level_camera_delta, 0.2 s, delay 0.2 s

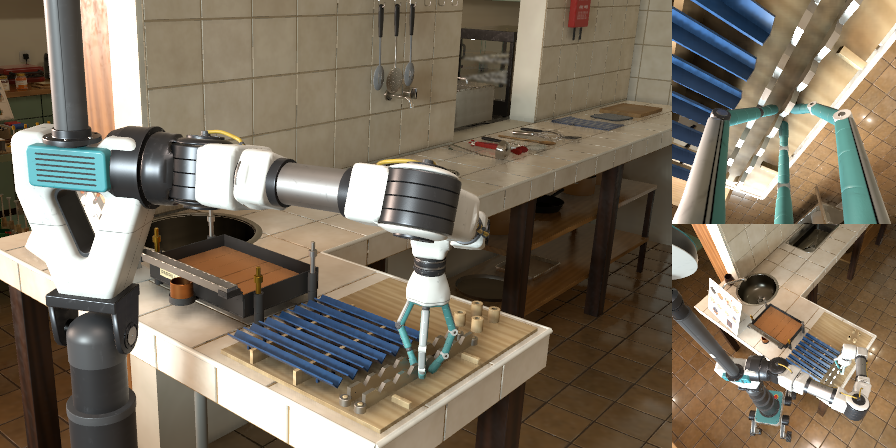R 186 721 1328, 0 100 0, 75 0 -67, 22, tips 0 -17 199, 15 9 199, -15 9 199. Base. Camera 743, 1 31 95, 100 -2 0

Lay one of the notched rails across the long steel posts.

R501502499500500500495t500503500i497498500m503498500 B500500500
